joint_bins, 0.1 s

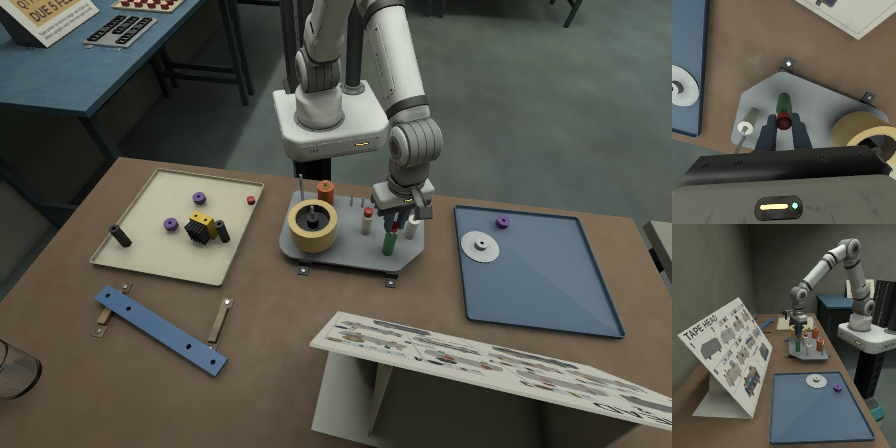R joints -6 27 102 0 51 2, 583 54 142, 0 0 -100, 6 -100 0, 19. Torso joints 585. Base. Camera 980 -186 721, -59 16 -79, 24 97 2

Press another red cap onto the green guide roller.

128 128 128 128 128 128 1 128 128 128 128
